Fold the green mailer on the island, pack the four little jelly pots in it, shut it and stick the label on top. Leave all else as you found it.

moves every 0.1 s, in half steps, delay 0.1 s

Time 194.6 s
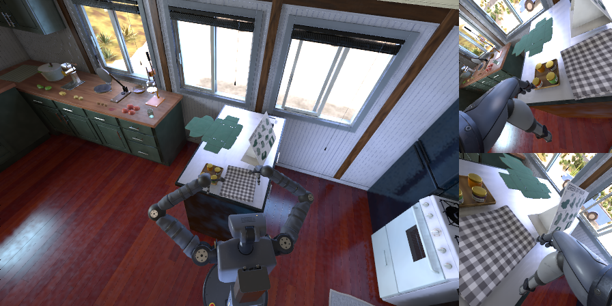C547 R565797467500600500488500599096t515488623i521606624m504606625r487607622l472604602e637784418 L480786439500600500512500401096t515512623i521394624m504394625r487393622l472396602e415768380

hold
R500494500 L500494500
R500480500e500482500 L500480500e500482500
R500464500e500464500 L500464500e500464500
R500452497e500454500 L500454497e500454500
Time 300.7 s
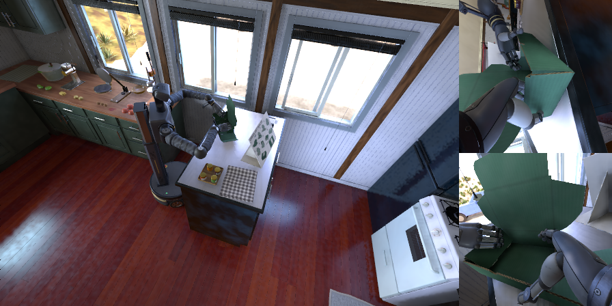C547 R500816628485564575595487529096t515476616i521618617m504618618r488618614l471615594e462783508 L499821678570571513478503597030t515470623i521422625m504428625r488429622l472427609e395798735

Lt501494499i500510499m500503500r499502500l500502500
Rl504498502 L501498504t500494498i500511498m500503499r499502500l500502500
L501504504t500494498i499511498m500503499r500502500l500502500
Rr490496502l504497502 L501510504t500493498i499512498m500504499r500502500l501502500
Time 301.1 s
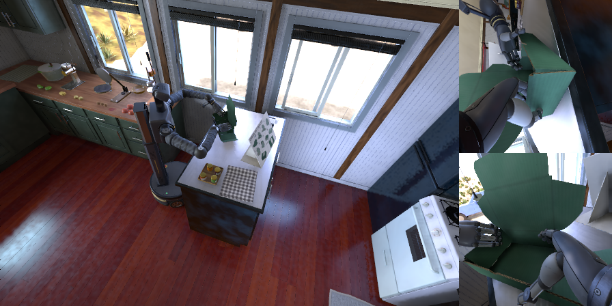C547 R500816628485564575595487529096t515475616i521618617m504618618r488618615l471615594e462783508 L499820679570571513478503597022t516464622i521424625m504431625r487431622l472429609e394797735

Rt500501500l504497502 L501518504t501493498i499512498
L503526503t502492498i500512498m500504499r500501500
Rl505498502 L503534503t503492497m500505499r500501500l500501500
L503544503t505490497i500511498r500501500
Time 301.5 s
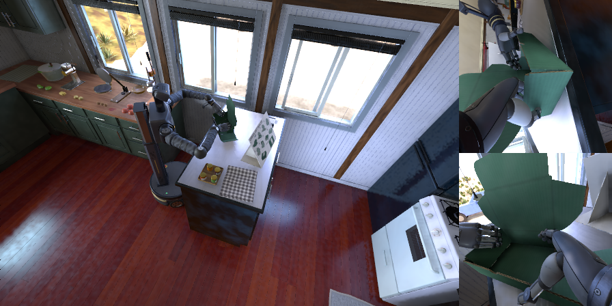C547 R500816628485564575595487529096t515476616i521618617m504618618r488619614l471616594e462783508 L498821679571570513478504597017t513462621i521427625m504433624r487433622l473431609e394798735

L503550503t504490497i500512498r500501500l500501500
L503556503t505489497
L504540502t506488496i500510498m500504499r500502500l500502500
L504526502t507487496m500505499e504498499
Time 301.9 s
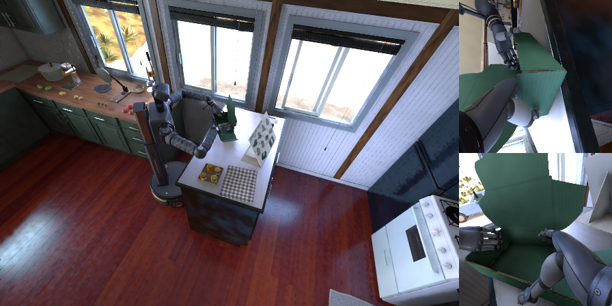C547 R499816628485564575595487530096t515476616i521618617m504618618r488619614l471615594e462783508 L498824679572568513477505597010t510460620i520434624m504435624r487434622l473432609e393800735

L506522500t507486495i501510497l500502500e503496500
Rl505498501 Lt507485494i501511497m501506499r500501500
Rr490495503 Lt507483494
Lt507483493i500512497r500501500l500501500
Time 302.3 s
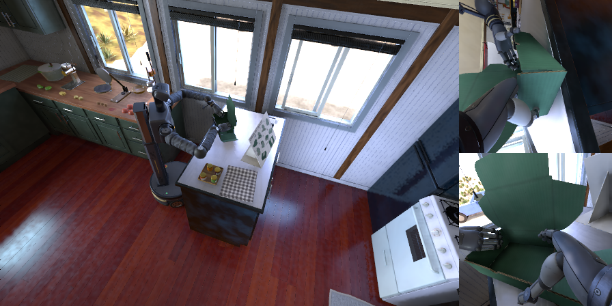C547 R500816628485564575595487530096t515476616i521618617m504618618r488619614l471615594e462783508 L498824679571569513477504597009t510459620i520434624m504435624r487436622l473434609e393799735

Rr489494502 L504524499m500506498
L506516498501500504500t503493497i500505499m500503499
L507504496501498504500t500501500i500499500m500499500r500499500l500499500
L506492495t500502500i500498500m500498500r500498500l500497500
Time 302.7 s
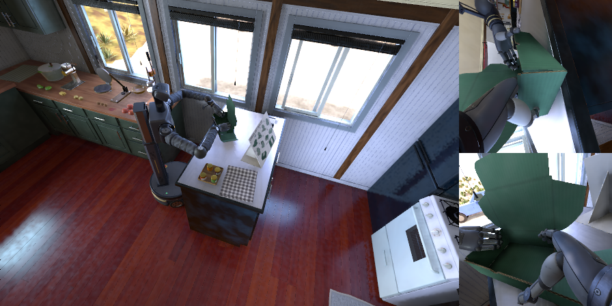C547 R500816628485564575595487530096t515476616i521618617m504618618r488618615l472615594e462783508 L498824679571569514477504597010t510460620i520434624m504435624r487436622l472435609e393799735

Rl505499500 L507482496t503505503i501497501m500499501r500501500l500499500
Rr489496502 L505478496t505492499i500507499m500504500l500501500
Rl505499500 L503482497t505479493i500514497m500507498
L502492499t503477490i500515496m500507497
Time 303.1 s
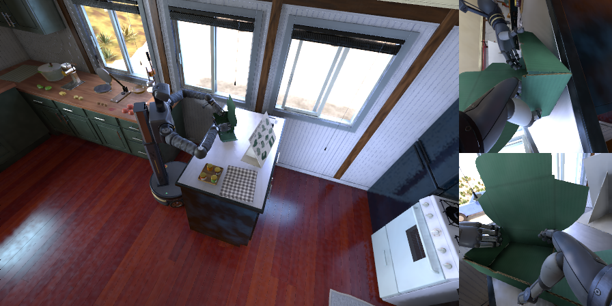C547 R500816628486564575595487529096t515476616i521618617m504618618r488618615l472614595e462783508 L499820679570570515476503597015t514463623i521432625m504434625r487437622l472434609e395797735

Rr489496502l505499499 Lt503476489i500514496m500507497
Rl505500499 L502500496t503474487i499515495m500508497
Rl505501498 L502508496t504472485i499517494m500509497
Rt500499500r488496501l505502497 L502518496i499517494
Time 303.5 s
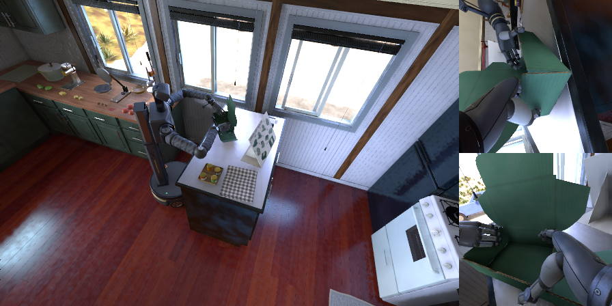C547 R500816628486565575595487529096t515476616i521618617m504618618r488618615l472614595e462783508 L499820679570570515476503597010t514460622i521434625m504436625r487437622l472435609e395797735

Rl504502497 L502524496t504470484i499519494m501510497r500503500l500502500
Rl504503496 L502532496m501510496
Rl504503495 L503532495t504470484m501510496r501506498l500502500
Rt500501500l503504495 L503540495r501507498
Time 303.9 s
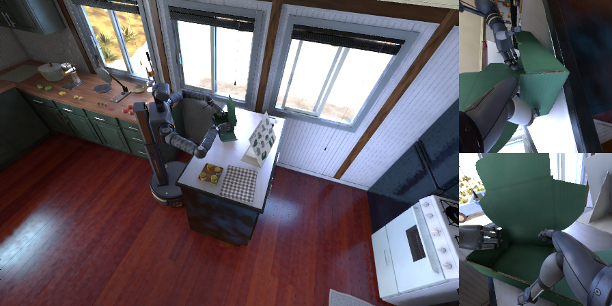C547 R499816629485565575595487529096t515475616i521618617m504618618r487619614l471616593e462783508 L499823679571569514476504597007t512459621i521437625m504437624r487438622l472437609e394798735

Rl503504495 L505548496t508470484i500517493r501506498
Rl503504495 L505542496
Rr490494503l504503495 L506528495
Rl504503495 L505524493
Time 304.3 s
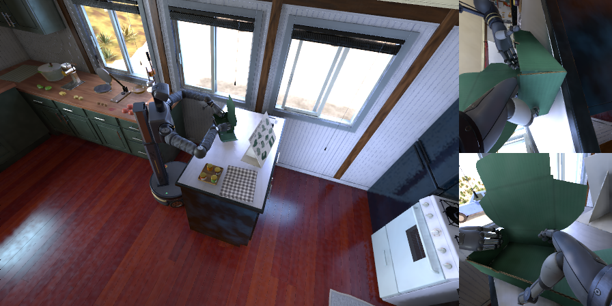C547 R499816629485564575595487530096t515476616i521618617m504618618r486620613l470618591e462783508 L499824679572568514476505597004t510458621i521440624m504439624r487439622l472437609e393799735

Rr491493504
hold
hold
Rr491492504l504503495 L506514495t506481491i499509497m500505498r500504499
Rr492492504 L508502493t501495498i500502499m500501499r500501500
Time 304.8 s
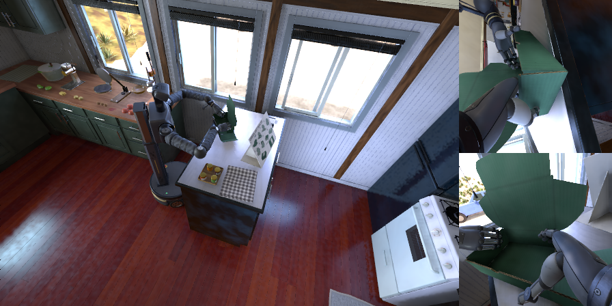C547 R499816629485564575595487529096t515476616i521618617m504618618r486621614l471618591e462783508 L499823679571569515476504597004t511458621i521440624m504439624r488439622l472437609e393799735

Rr492491504 L508492493t500501500i500499500m500499500r500499500l500499500
L506482495t504501502i500499501m500499501r500501499l500501500
L505482496t505484495i499508498m500504499r500503499
L503486497t506470486i499516494m500508497r500504498
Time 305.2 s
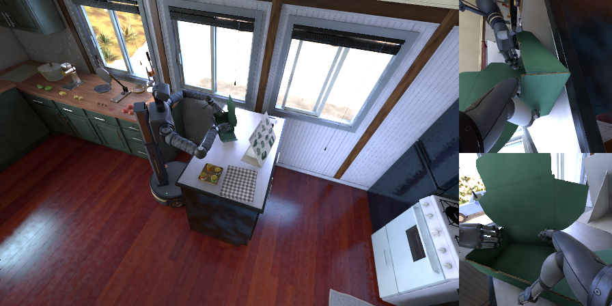C547 R500816628486564575595487529096t515476616i521618617m504618618r487619614l471618591e462783508 L499821678570570514477504597011t512463622i521436625m504437625r488439622l472437609e395798734

Rr492492503l504504495 L503494500t504473488i499514495m500507497r500503499
Lt504472486i500514495m500507497r501504499
L502504499t505470484i500516494m500508496r501505498
Rt501500500 L502512499t505469482i499517493m500509496r501506498
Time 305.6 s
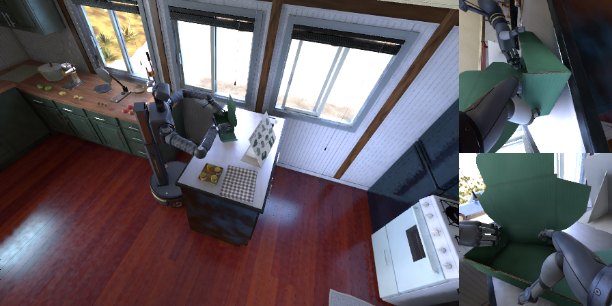C547 R500816628486565575595487529096t515476616i521618617m504618618r487618614l471618591e462783508 L499820679570570514477503597006t514460622i521438624m504438625r487439622l472438609e395797734

L502520496t505468482i499518493m501510496l500502500
L502526496i499517493e496502501
L503532495
Rr493493503 L503536497t504469482
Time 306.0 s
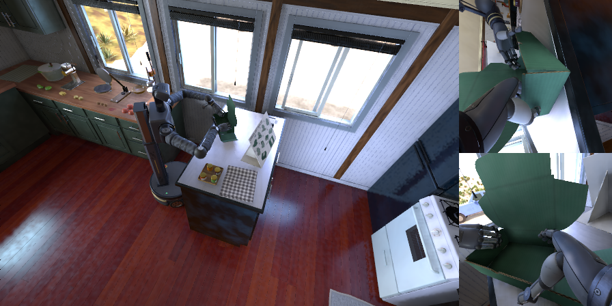C547 R500816629486565575595487529096t515476616i521618617m504618618r487618614l471619591e462783508 L499822679570570514477504597004t514459622i521440624m505439624r488440621l472440609e394798735

L503544497
Rr493493504 L505548496t508469483r500504499l501502500
Rr493493504l504502496 L505540496
L506530498
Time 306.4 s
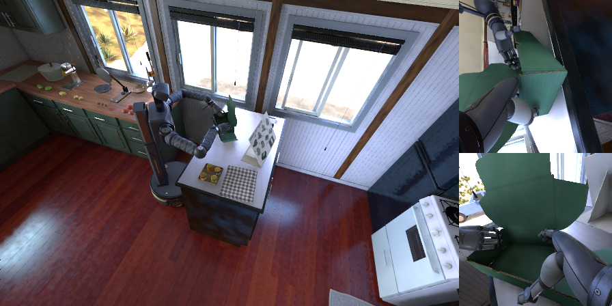C547 R499816628485564575595488529096t516476616i521618617m504618618r487619614l471619590e462783508 L499823679572568514476505597003t511458621i521441623m505440624r487440621l471440609e393799735

Rl504502497 L506528498
Rt499500500r493491504
Rl504502497 Lr501505498l501500499
hold
L505532496t507471485i499514495m500508497l501501500
Rr493491504 L505540493504498507500t506475488i499512496m500506498r500503499
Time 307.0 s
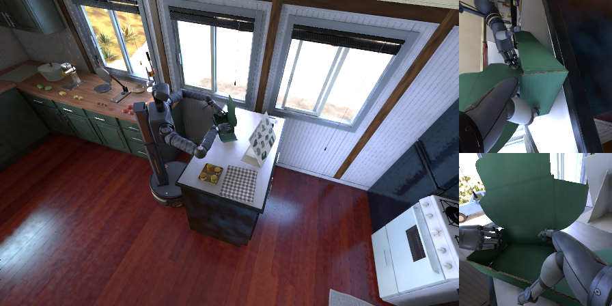C547 R499816628485564575595487529096t515476616i521618617m504618618r487619614l471618591e462783508 L499823679571568514476504597003t512458622i521441624m505440624r487440621l472440609e394799735

L506550492507494508500t506478490i500510497
L506560492505494509500t506480491i500509497m500505498
Rr494491504 L506568495t507481492i500508497
L507574496t508482493i500507498m500504499
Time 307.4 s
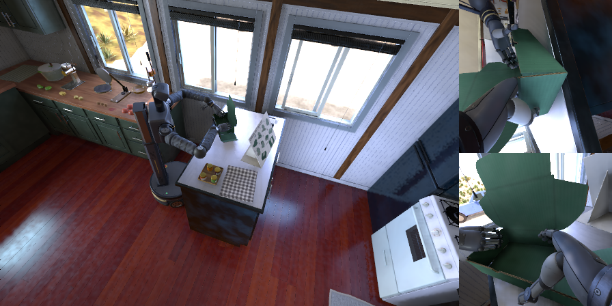C547 R499816628485564575595488529096t515476616i521618617m504618618r487619614l471618591e462783508 L499824678571568519473502596003t509460622i520442624m504441624r487440621l472440610e394799734

L509576498t510482494i501506498m500503499r501502500
L509578498502502511500l501500499
Rl504501498 L510578499t512483495
Rr494493503 Li500505498r500502499
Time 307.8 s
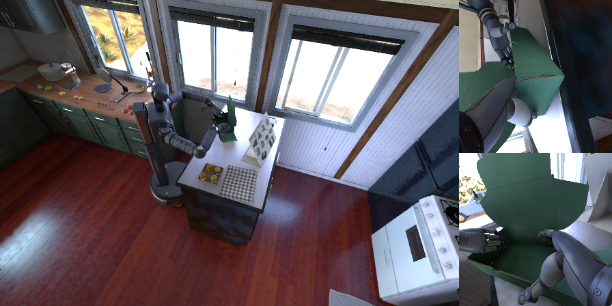C547 R499816628485564575595488529096t515476616i521618617m504618618r487617615l471619591e462783508 L498825678571568519472502596004t504461621i521442623m504441624r488441621l472440609e394800734

Rr494494503l503501498 L511574501504502507500t513483495
L511560501507500508500
L510546499508498506500i500504499
L510530499507498505500
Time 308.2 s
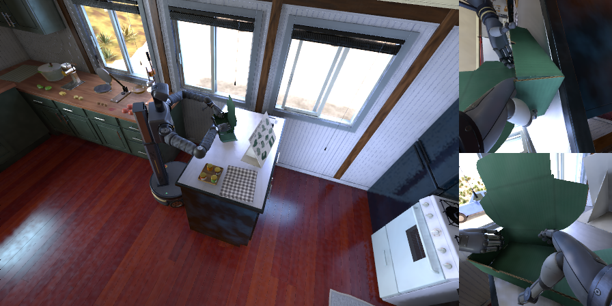C547 R499816628485564575595488529096t515476616i521618617m504618618r487618615l471619591e462783508 L498826678569570520472501596004t503461621i521442623m504441624r487441621l472440609e395799734

Rr493495502 L510518499
L510518499t512483495
hold
Rr493497502 L507520499
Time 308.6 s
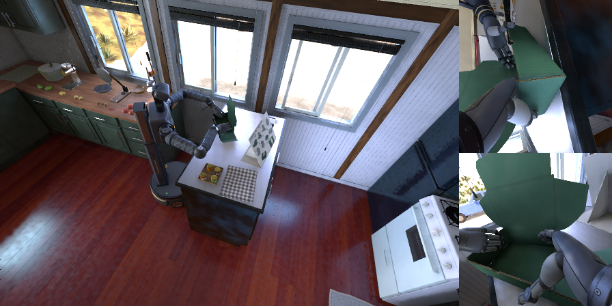C547 R499816628485564575595488529096t515476616i521618617m504618618r488617615l471618591e462783508 L499825678568570522471498596004t506461621i521442624m504441624r487441621l472440609e396799734

hold
Rr493497501l502502497 L509522498
L510532496497504503500
Rl502502497 L512546495496508501500
Rr492497501l502502497 L507556496
